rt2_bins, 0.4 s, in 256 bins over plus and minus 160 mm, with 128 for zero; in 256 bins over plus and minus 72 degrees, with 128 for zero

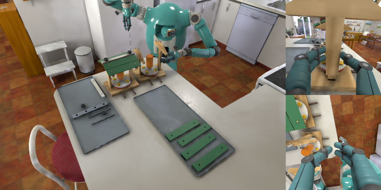R 418 -256 317, -1 -1 -100, -84 -54 1, 3, tips 0 -11 145, 12 10 147, -12 10 146. L 467 0 122, 55 -84 0, -84 -55 0, 31, tips 0 23 145, 12 -24 146, -12 -24 146. Base. Camera 1664 79 874, -71 -13 -69, -18 98 0

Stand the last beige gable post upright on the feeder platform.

0 128 128 128 128 128 128 247 128 128 128 128 128 128 128 128 128 128 129 123 128 128 128 223 128 128 128 128 128 128 128 128 128 128 128 128
